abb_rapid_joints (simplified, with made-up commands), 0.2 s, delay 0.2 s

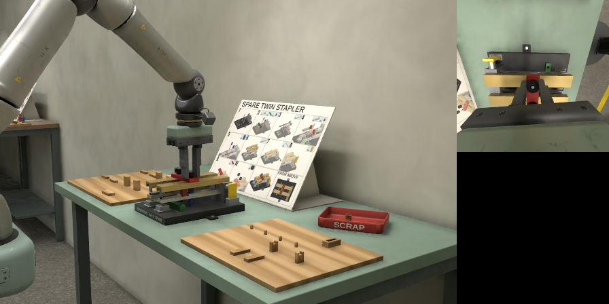R joints -7 31 2 98 -2 52 94, 566 83 108, 0 0 -100, -99 -11 0, 24. Torso joints 486. Base. Camera -118 -1070 373, 56 81 -16, 82 -57 0
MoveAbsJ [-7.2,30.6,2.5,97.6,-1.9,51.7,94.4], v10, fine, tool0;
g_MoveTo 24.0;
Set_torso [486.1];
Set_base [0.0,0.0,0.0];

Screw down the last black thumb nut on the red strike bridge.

MoveAbsJ [-7.1,30.6,2.7,97.6,-2.1,51.7,93.6], v10, fine, tool0;
g_MoveTo 36.0;
